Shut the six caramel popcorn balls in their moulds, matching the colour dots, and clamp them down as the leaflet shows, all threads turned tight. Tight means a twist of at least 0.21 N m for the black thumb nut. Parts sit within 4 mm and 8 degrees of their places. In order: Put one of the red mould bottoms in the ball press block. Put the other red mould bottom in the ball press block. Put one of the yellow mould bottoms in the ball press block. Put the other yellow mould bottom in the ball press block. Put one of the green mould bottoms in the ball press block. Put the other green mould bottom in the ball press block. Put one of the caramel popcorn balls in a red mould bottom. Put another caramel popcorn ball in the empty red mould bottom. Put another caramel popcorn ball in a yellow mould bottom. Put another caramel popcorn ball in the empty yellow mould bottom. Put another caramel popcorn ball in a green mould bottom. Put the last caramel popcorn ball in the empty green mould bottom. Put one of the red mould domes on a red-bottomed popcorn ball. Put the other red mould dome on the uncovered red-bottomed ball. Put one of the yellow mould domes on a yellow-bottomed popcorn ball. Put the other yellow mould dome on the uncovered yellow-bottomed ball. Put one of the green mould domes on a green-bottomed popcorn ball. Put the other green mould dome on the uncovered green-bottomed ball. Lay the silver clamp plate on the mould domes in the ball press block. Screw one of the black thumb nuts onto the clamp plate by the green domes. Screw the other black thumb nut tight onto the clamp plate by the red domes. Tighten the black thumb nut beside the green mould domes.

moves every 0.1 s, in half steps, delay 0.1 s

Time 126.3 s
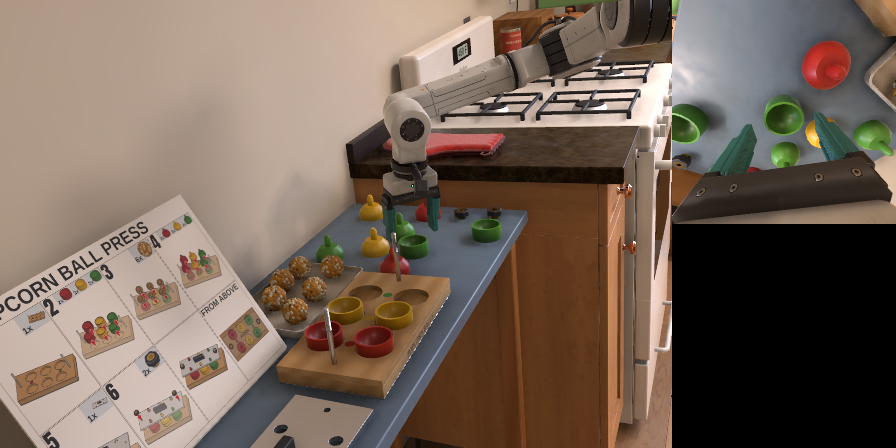C521 R520635583495599513405500468082e601556590

R500518498500502498500
R500534498500502498460
R500532498500502498460
R500520500500500500460
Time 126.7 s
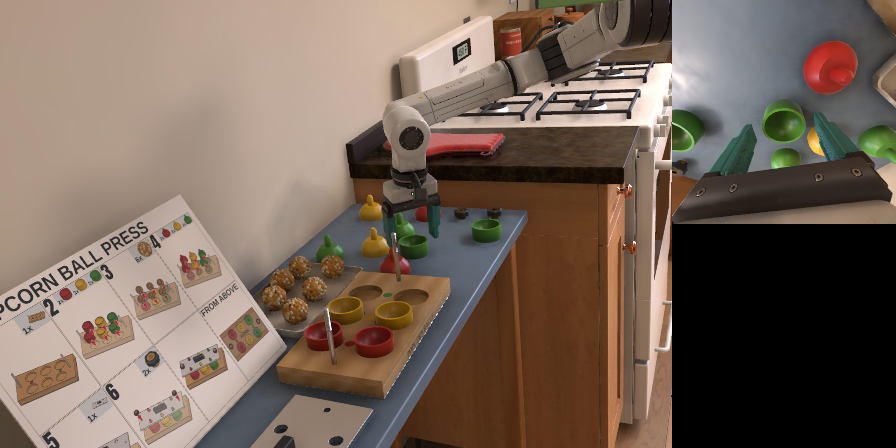C521 R520639583496599513405501469082e600557589

R500512500
R500504500
R500498500500500500460
R500498500500500500460
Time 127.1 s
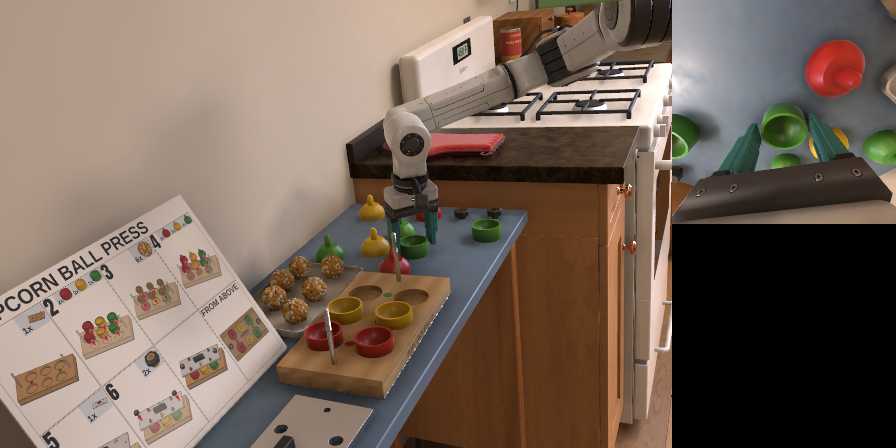C521 R520641583496599513405500469063e600559589

R500498500500500500460
R500500500500500500490
R500500500500500500490
R500500498500500500490
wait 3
R498470498
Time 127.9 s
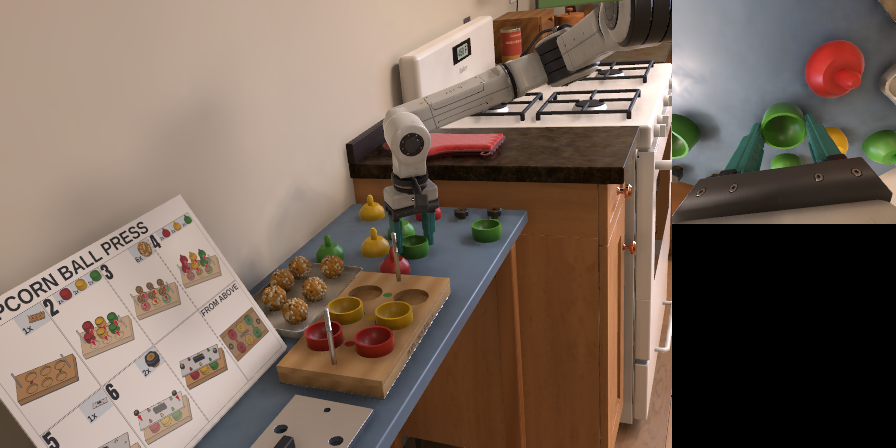C521 R520641583496599513405501469057e600559589

R497440493500502500500
R490420476500510500500e490470509
R479418456500518500500
R468426434500522500500
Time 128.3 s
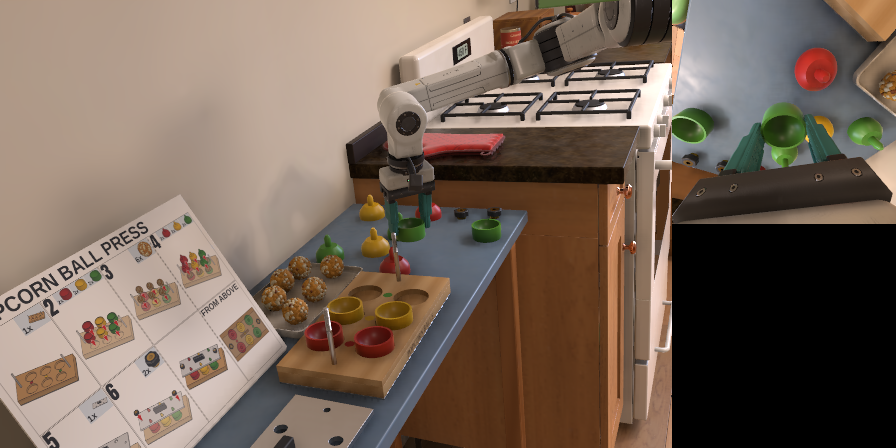C521 R518629579497599513403500474057e599554590

R462438423500524500500
R461446415500526500500
R459446414500526500500e421492485
R459446414500524500500e420494481
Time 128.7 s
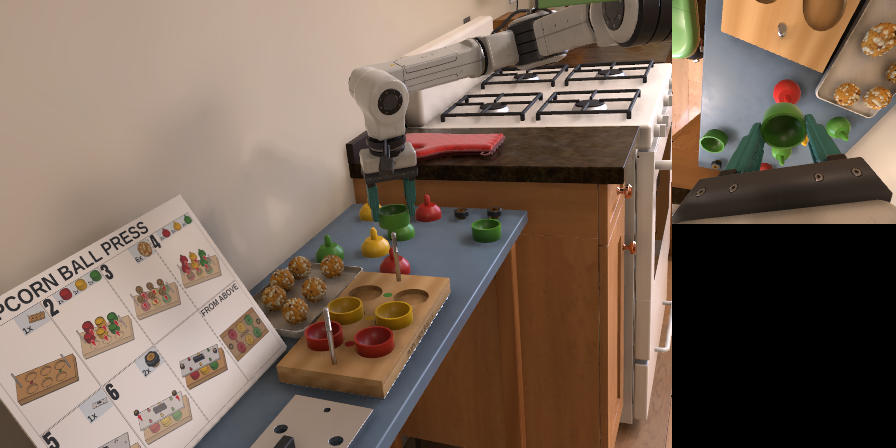C521 R510615563499599514400500492057e587549590

R459448414500524500500e419492477
R459452414500524500500
R458462412500524500500e414474470
R459496416500524500500e417480464
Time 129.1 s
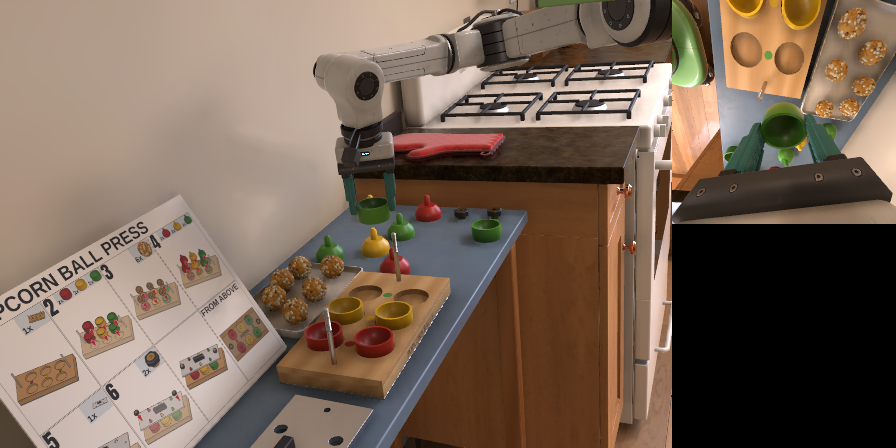C521 R501605544502599514401500510057e569548586

R466534425500524500500e431508460
R478574450498524502500
R490594476500524502500
R497594493500520502500
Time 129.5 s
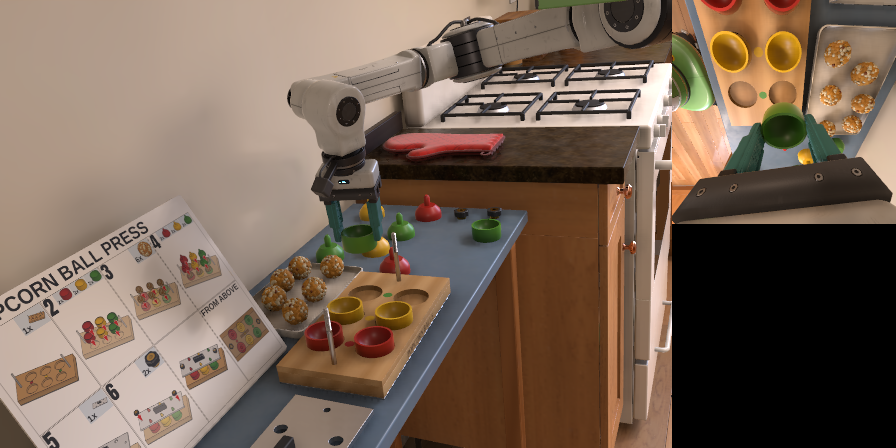C521 R494614531504599513404500528057e555549578

R500582498500514500500
R502554500500508500500
R500526500
hold
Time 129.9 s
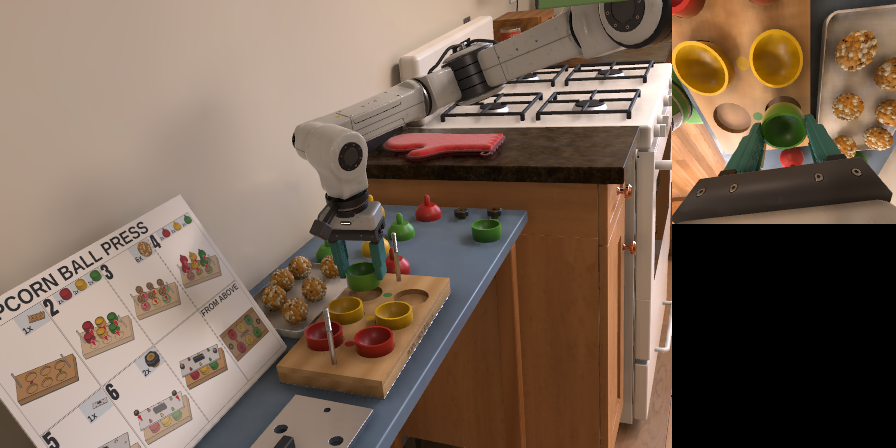C521 R494629531506599513407500537057e554558574

hold
R500500500
hold
hold
hold
